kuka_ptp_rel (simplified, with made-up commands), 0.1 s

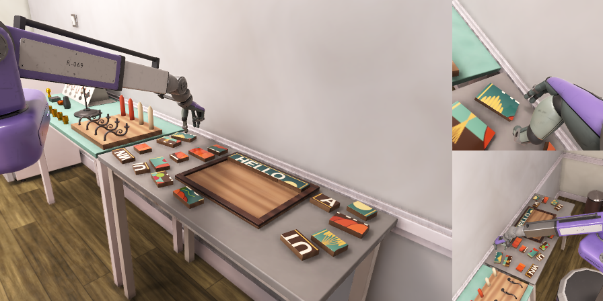R joints -40 73 194 -2 -36 2, 629 494 799, 1 0 -100, 78 62 1, 58, tips 15 11 122, 24 84 123, 6 84 123, -9 31 78, -18 32 70. Torso joints 692. Base. Camera 253 -755 1258, 36 84 -40, 92 -39 2

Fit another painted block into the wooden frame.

PTP_REL {A1 -0.87, A2 -0.21, A3 5.5, A4 -0.67, A5 0.01, A6 0.78}
GRIP(58.2)
